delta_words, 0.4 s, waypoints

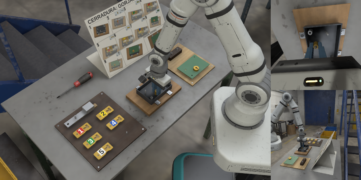R 97 1085 859, 1 100 0, -70 0 71, 14. Base. Camera 1124, 0 78 62, 100 0 0

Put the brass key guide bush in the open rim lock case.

R down 2 tipaway 0 open 10
